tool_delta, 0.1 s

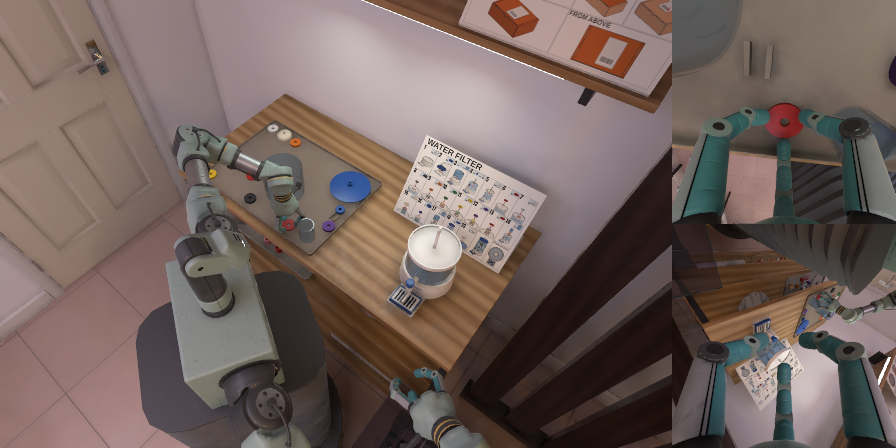R 146 969 271, -28 64 71, -23 -77 60, 40, tips 0 -28 147, 24 14 147, -24 14 147. L -190 1246 911, 0 100 0, 100 0 -1, 39, tips 0 28 146, 24 -13 146, -24 -14 146. Base. Camera 1268, -1 81 59, 100 2 0

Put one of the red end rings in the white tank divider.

R500500500500500500500t500499501i500500500m499500500 L500500500500500500494t500497500i497501500m504502500
